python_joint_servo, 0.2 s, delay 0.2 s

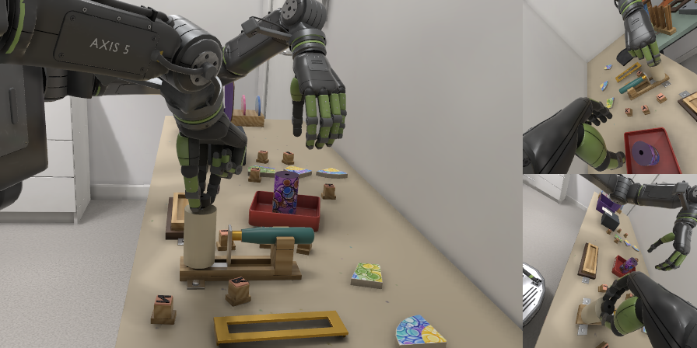R joints 119 33 -112 103 131 -47 -32, 427 -22 118, 0 -1 -100, 6 100 -1, 18, tips 15 30 124, 24 63 125, 7 64 125, -10 42 57, -22 42 51. L joints 85 44 -56 80 98 -87 -27, 542 207 166, -1 0 -100, -44 90 0, 64, tips 15 -7 124, 21 -86 126, 4 -86 125, -13 -87 121, -28 -89 109. Torso joints 275. Base. Camera 615 -640 358, -16 94 -30, 98 19 6
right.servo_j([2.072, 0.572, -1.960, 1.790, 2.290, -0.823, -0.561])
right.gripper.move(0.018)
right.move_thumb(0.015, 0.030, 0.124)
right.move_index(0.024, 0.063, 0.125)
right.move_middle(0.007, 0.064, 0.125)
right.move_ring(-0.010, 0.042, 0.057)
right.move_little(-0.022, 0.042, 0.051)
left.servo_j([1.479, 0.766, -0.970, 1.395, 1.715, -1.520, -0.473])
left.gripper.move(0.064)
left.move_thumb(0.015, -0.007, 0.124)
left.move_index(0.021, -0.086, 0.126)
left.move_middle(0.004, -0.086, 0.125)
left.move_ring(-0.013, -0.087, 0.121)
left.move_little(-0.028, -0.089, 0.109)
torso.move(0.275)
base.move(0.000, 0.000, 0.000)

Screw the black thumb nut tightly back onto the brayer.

right.servo_j([2.540, 0.330, -2.445, 2.043, 2.015, -0.323, 0.485])
right.gripper.move(0.003)
right.move_thumb(0.017, 0.047, 0.119)
right.move_index(0.023, 0.056, 0.123)
right.move_middle(0.006, 0.055, 0.122)
right.move_ring(-0.010, 0.043, 0.056)
right.move_little(-0.021, 0.042, 0.051)
left.servo_j([1.477, 0.767, -0.970, 1.397, 1.714, -1.519, -0.473])
left.move_middle(0.004, -0.087, 0.126)
left.move_ring(-0.012, -0.086, 0.121)
left.move_little(-0.028, -0.088, 0.109)
torso.move(0.276)
